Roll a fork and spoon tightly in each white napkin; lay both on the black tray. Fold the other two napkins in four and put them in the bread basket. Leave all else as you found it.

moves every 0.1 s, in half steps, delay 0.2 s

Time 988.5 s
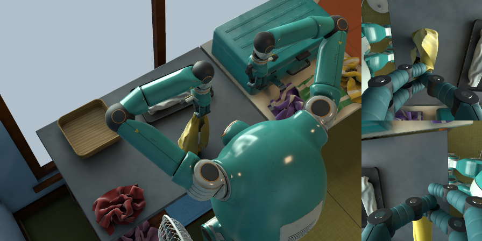C558 R578840506500600500552500414000t500509635i512517647m488494641e645793534 L526840472500600500448500586000t500505646i512497647m488497647e461797438

hold
hold
hold
hold
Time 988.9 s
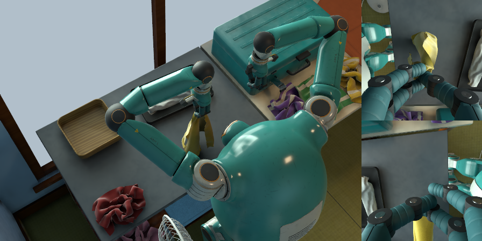C558 R578840506500600500552500414000t500509635i512517647m488494641e645793534 L526840472500600500448500586000t500505646i512497647m488497647e461797438

hold
hold
hold
hold
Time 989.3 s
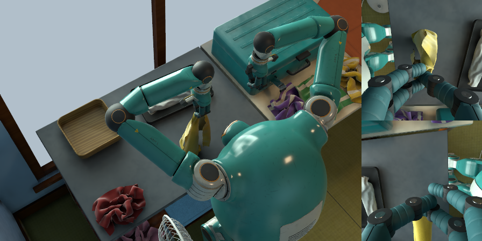C558 R578840506500600500552500414000t500509635i512517647m488494641e645793534 L526840472500600500448500586000t500505646i512497647m488497647e461797438

hold
hold
hold
hold
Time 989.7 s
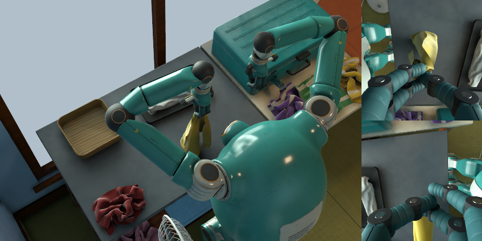C558 R578840506500600500552500414000t500509635i512517647m488494641e645793534 L526840472500600500448500586000t500505646i512497647m488497647e461797438

hold
hold
hold
hold
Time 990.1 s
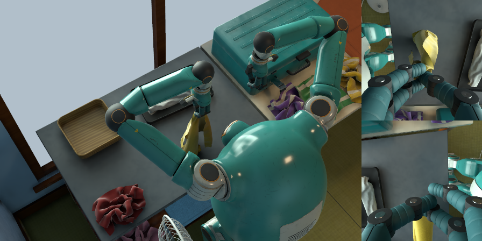C558 R578840506500600500552500414000t500509635i512517647m488494641e645793534 L526840472500600500448500586000t500505646i512497647m488497647e461797438

hold
hold
hold
hold
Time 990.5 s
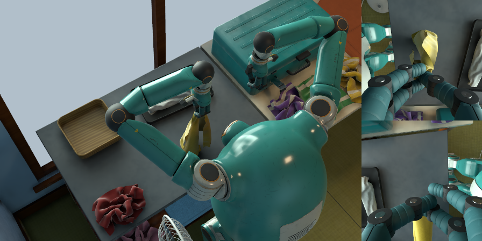C558 R578840506500600500552500414000t500509635i512517647m488494641e645793534 L526840472500600500448500586000t500505646i512497647m488497647e461797438

hold
hold
hold
hold
hold
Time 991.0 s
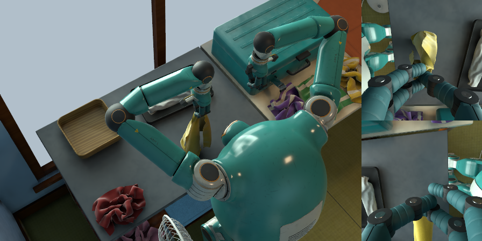C558 R578840506500600500552500414000t500509635i512517647m488494641e645793534 L526840472500600500448500586000t500505646i512497647m488497647e461797438

hold
hold
hold
hold
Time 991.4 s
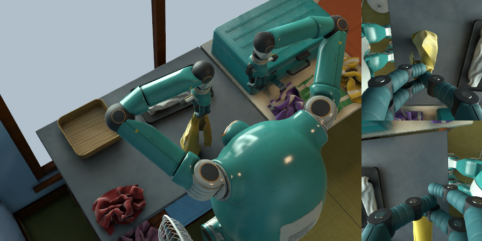C558 R578840506500600500552500414000t500509635i512517647m488494641e645793534 L526840472500600500448500586000t500505646i512497647m488497647e461797438

hold
Rt500493505i500493500m500502501
Rt500472510i500502500m500525506
Rt500472510m500525506
Rt500473508m500522505
Rm500524508
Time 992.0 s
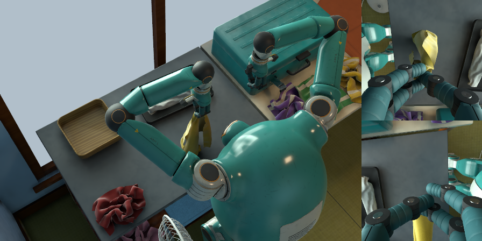C558 R578840506500600500552500414000t500504637i512515647m488495641e645793534 L526840472500600500448500586000t500505646i512497647m488497647e461797438

Rt500490502m500512503
Rt500497501m500505501
hold
hold
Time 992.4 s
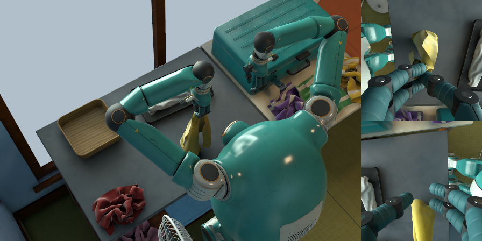C558 R578840506500600500552500414021t500480644i512518647m488518648e645793534 L526840472500600500448500586000t500505646i512497647m488497647e461797438

hold
hold
Rm500500499
hold
hold
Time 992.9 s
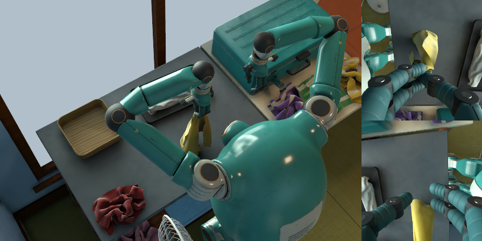C558 R578840506500600500552500414022t500479645i512519647m488519647e645793534 L526840472500600500448500586000t500505646i512497647m488497647e461797438

hold
R498508500 L486508501500506500500
R496518500498500500500 L468514502500514500500
R492526497 L450522502500522500500
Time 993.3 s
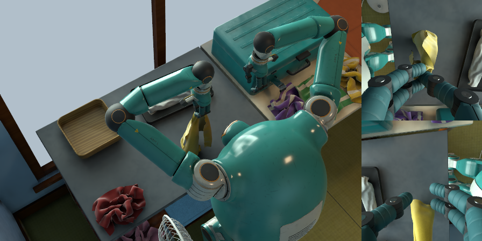C558 R578840506500600500552500414022t500479645i512519647m488519647e645793534 L526840473500600500449500586000t500505646i512497647m488497647e461797438

R488530497498500498500 L442526501500526500500
R486534497 L438530501500528500500
R484534497498500498500 L440532501500528502500
R486534495 L442532500500528502500
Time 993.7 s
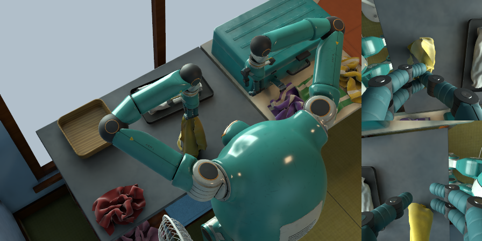C558 R576846505501600499552498414022t500479645i512519647m488519647e643796535 L515845473501600500464500593000t500505646i512498647m488497647e456802432

R484534495498500500500 L442534498500528502500
R483534493498502500500e481512507 L442536498500526500500
R481534490498504500500 L444538498500522500500
R479534490500504500500 L444538496500522500500
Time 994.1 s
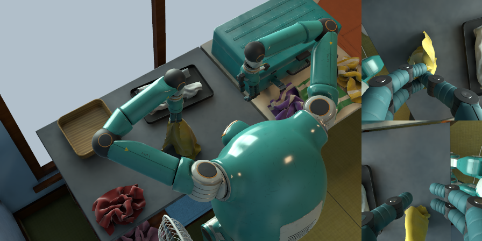C558 R573854504502600497552497414022t500479645i512519647m488519647e639800537 L502852473500600500484500599000t500505646i512498647m488497647e451808422

R479536490500504500500 L446540496500522502500
R477534488500506502500 L446542496500522502500
R475534488 L446542496500522500500
R475534488500504500500 L446542496500522500500
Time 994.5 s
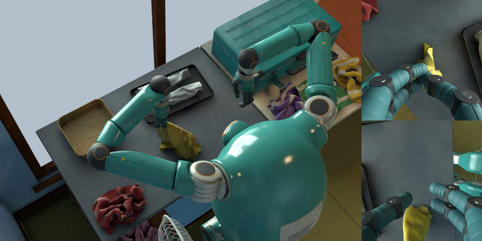C558 R568861502502600497549496413022t500479645i512519647m488519647e633804538 L490861472500600500500500600000t500505646i512498646m488497647e448813413

R475536486500504500500 L448544494500522500500
R473536484500504500500 L448544494500522500500i500519489
R473536484500506500500 L448544494500522502500
R471534484500508500500 L448544494500520502500
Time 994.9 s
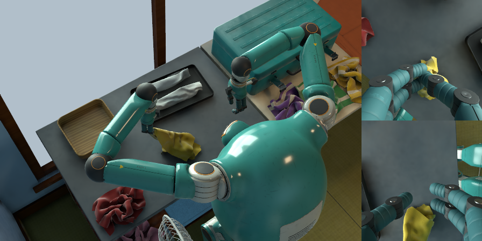C558 R563869499501600497546497411022t500479645i512519647m488519647e626808539 L479870471501600500516500599000t500505646i512499646m488497647e446817405

R471534482500510500500 L448544494500516500500
R469534482500510500500 L448544494500516502500
R467536479500510502500 L448544494500516502500
R466536477500510502500 L450544494498516502500
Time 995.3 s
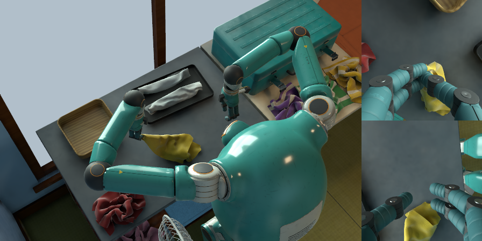C558 R556876495502600497540496409022t500479645i512519647m488519647e617813539 L468880470500600499530501596000t500505646i512499646m488497647e446820399

R465536479502510500500 L450546494498516502500
R464536477500510500500e453518490 L452546494498516500500
R464534477500510500500 L452546492498514500500
R469526482500508500500 L460536495500512502500
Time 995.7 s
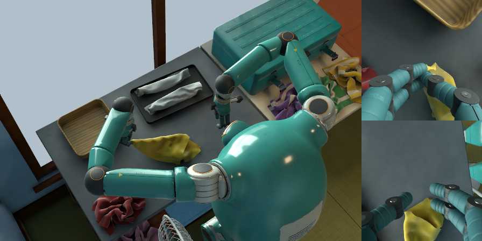C558 R549884491501600497533497406022t500479645i512519647m488519647e608819537 L457890468499600498541502591000t500505646i512499646m488497647e446823396

R477518488500506502500 L472524496500508502500
R488510493 L488514499
L498506500500502500500
R500500500 L500500500
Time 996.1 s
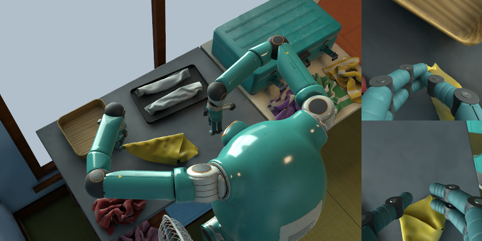C558 R543889487501600497528497404022t500479645i512519647m488519647e600822535 L450897467499600497547503588000t500505646i512499646m488497647e446826395

hold
hold
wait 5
R481506488500506500500
R458512475500514498500
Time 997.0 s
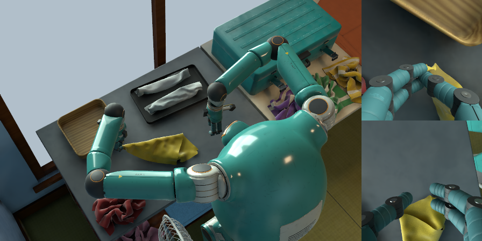C558 R543889487501600497528497404022t500479645i512519647m488519647e600823535 L450897467499600497548503588000t500505646i512499646m488497647e446826395

R437518461502520498500
R427524454502524500500
R423528452500526500500
R423530452500528500500
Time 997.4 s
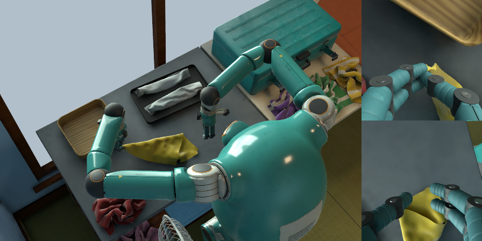C558 R535892483501600497519497402022t500479645i512519647m488519647e590825531 L450897467499600497548503588000t500505646i512499646m488497647e446826395

R423532452500530502500
R427534452500530502500
R443530461500524502500
R460522473500516502500
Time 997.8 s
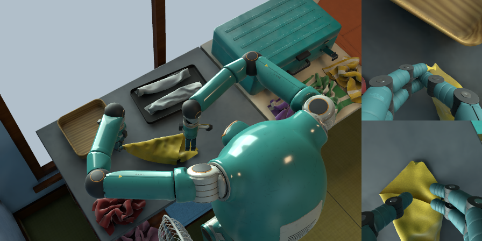C558 R518898472501600497498497400022t500479645i512519647m488519647e575831520 L450897467499600497548503588000t500505646i512499646m488497647e446826395

R481512486500508502500
R494504496
hold
R500500500500500500500
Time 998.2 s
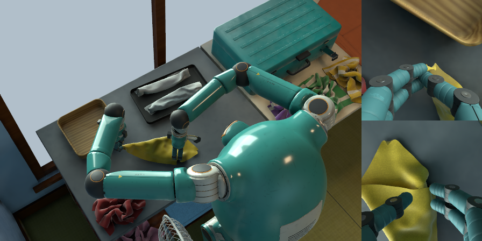C558 R509903466500600497485497401022t500479645i512519647m488519647e567834512 L450897467499600497548503588000t500505646i512499646m488497648e446826395

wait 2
R498502498504500500500t500496501i500505500m500505500
R496502496508500499500t500487501i500514500m500513500
R496504494510500499500t500484500i500516499m500516500
R494504496512500499500t500488500i500513500
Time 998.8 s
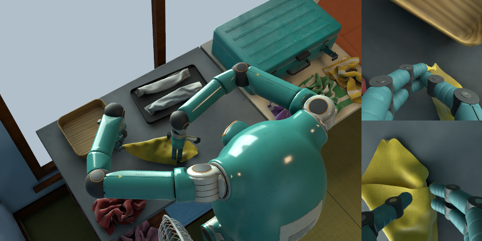C558 R509904466500600499485499401026t500478645i512520647m488521647e567834511 L450897467499600497548503588000t500505646i512499646m488497648e446826395

R494504494512498499500
R492504493514498499500i500503500
R494504494514500497500
R494504494512500497500
